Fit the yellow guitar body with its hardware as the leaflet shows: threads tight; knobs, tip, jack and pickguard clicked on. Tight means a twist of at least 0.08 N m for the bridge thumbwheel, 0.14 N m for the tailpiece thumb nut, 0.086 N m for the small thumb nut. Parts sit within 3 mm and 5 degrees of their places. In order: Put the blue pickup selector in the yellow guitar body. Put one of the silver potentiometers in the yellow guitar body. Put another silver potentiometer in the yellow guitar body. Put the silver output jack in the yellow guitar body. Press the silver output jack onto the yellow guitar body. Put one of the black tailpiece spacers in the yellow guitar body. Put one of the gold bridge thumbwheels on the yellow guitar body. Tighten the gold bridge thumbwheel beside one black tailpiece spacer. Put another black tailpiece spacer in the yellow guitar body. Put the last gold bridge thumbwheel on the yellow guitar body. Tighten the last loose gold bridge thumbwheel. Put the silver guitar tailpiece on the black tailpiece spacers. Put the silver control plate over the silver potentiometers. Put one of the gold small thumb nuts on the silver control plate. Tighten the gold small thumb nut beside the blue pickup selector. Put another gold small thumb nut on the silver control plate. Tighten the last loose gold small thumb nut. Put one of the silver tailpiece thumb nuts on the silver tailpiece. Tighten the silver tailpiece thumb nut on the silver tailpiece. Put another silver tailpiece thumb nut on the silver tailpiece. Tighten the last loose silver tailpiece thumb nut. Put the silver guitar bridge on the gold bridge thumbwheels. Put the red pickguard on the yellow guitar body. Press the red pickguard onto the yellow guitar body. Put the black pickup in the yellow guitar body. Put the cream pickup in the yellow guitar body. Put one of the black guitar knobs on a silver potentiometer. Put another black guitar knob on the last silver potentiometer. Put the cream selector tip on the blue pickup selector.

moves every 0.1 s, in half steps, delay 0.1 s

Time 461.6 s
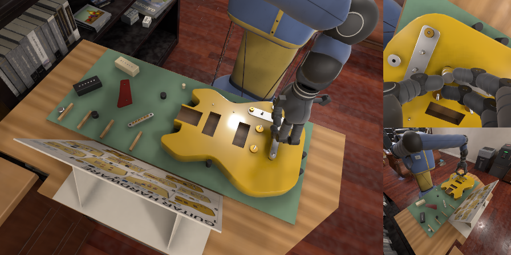C558 R574659348501600500500500400003t500484659i515517660m485501657e495559422

hold
R502498501500498500500t500505497i500493497e504492501
R501500498499490502500t500502499i500497499e511476504
R501498496499462502500t500499500i500501500m500501500e518460509
R504498495500432500500t500498500i500502500m500502500
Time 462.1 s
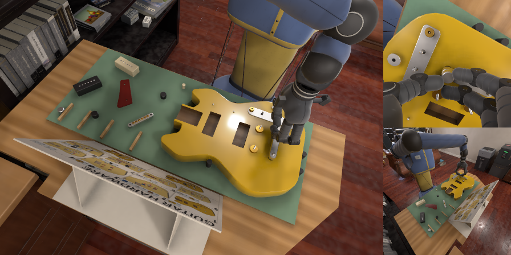C558 R574659348500600500503500400003t500483659i515517660m485501657e496556423

R502498494500416500500t500497500i500504500m500504500e517470506
R502500494500408500500t500496500i500504500m500505500
R506496494498402499500t500494500i500507500m500516502e521466505
R510496497500398500500t500497499i500503499m500515502e525466507
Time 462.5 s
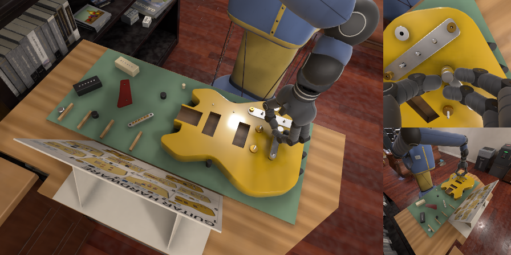C558 R574659347500600500556500417011t500480659i515521661m485505657e500548424

R509496499499396502500t500500499i500499499m500512502e527464507
R509498499500402500500i500497500e523470506
R506496500500408500500t500501500e519474507
R506498502500412500500e511486504
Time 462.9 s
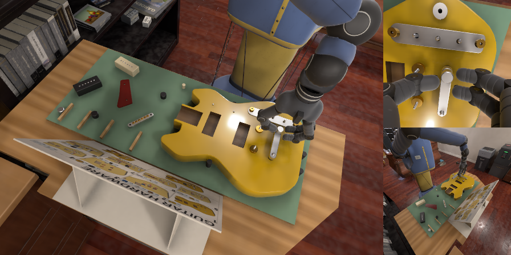C558 R576659346500600500597500477021t500477658i515522660m485520660e506540426

R508498503498406499500
R508498503498398499500
R507498505499394502500e532462511
R508496507499390502500e538458513
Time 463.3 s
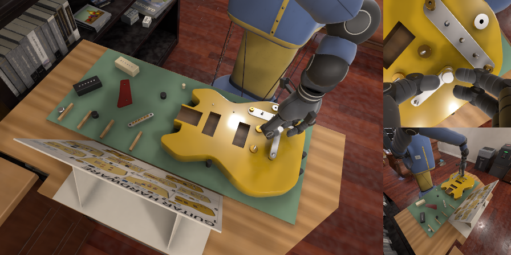C558 R577659346501600500590500544021t500477659i515521660m485520660e509535427

R506496506500392500500e533460514
R504498508500390500500e533462516
R502498507500392500500
R501498509500392500500
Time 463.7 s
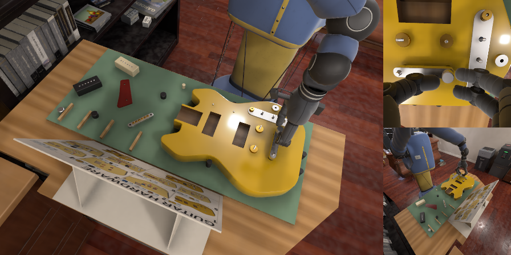C558 R578659348500600500531500595021t500477659i515521660m485520660e517526431

R499496508500390500500e536462517
R499498508498392499500e540462518
R498498506498392499500
R497498508500390500500
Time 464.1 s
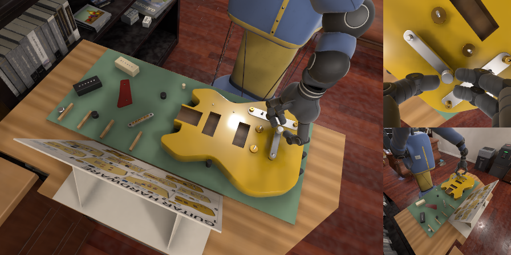C558 R577659349500600500454500589021t500477659i515521660m485520660e526517435

R495498507500392500500
R494498504500398500500
R495496502500408500500
R496498501500414500500e510496501
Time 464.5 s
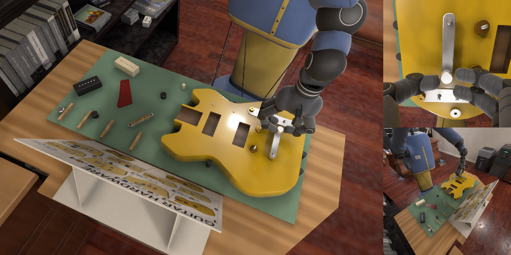C558 R576659350500600500408500539021t500477659i515521660m485520660e535511439

R496498501500418500500e496504499
R494500500500418500500e493506495
R496498499500416500500e499502497
R498498499500416500500e491506495
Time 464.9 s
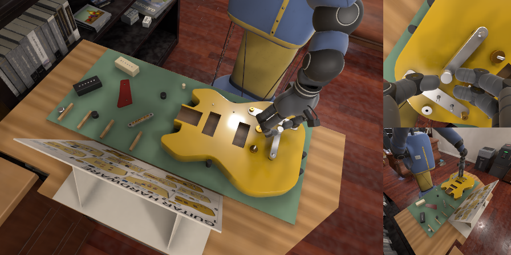C558 R575659350500600500405500469021t500477659i515521660m485520660e537510439

R499500497500418500500e501504496
R497500497500420500500e498506495
R499498497499446502500e491508495
R500498500500478500500
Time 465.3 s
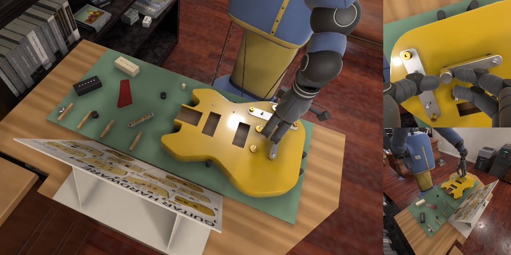C558 R574659349500600500439500421021t500477659i515521660m485520660e537510439

R502496501500496500500
hold
hold
hold
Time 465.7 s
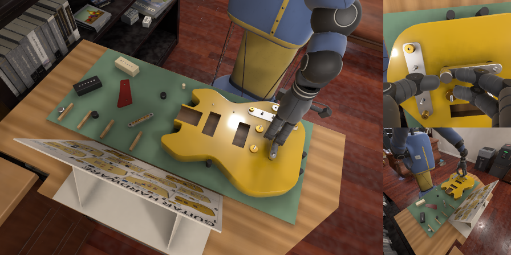C558 R574659349500600500448500415021t500477659i515521660m485520660e536510439

Rt500505500i500495500m500495500
R501498503498502499500
Ri500495500
R501498503500502500500t500498500i500495500m500495500
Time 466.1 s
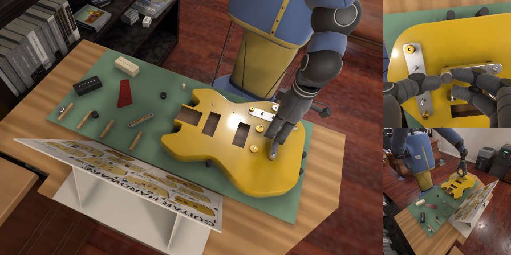C558 R574659349500600499447500415014t500481659i515517660m485516660e535510439

Ri500500499
R501500503500504500500i500500499m500495500
R503498503500514500500m500495500
R502498505500528500500m500495500
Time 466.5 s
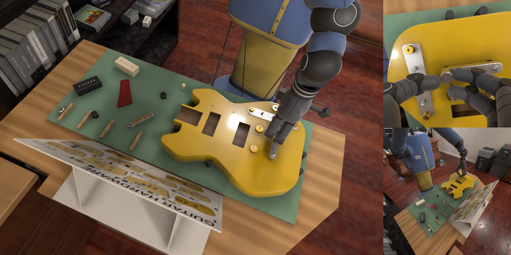C558 R574659349500600500444500417013t500478659i515517660m485511660e535510439

R504498506500560500500t500502500m500501500
R506498506500592500500t500505498i500497499m500500499
R507498505500608500500t500507497i500495498m500498498
R507498505500608500500t500507496i500494497m500496497
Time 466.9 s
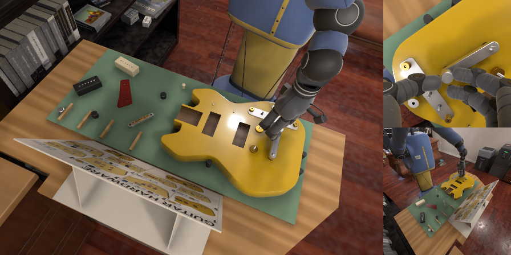C558 R575659350500600500416500446011t500480658i515517660m485510660e528514438

R508498503500606500500t500506497
R508500501500606500500t500507497i500493497m500497499e462538480
R509500499501608498500e465540479
R507500498501608498500
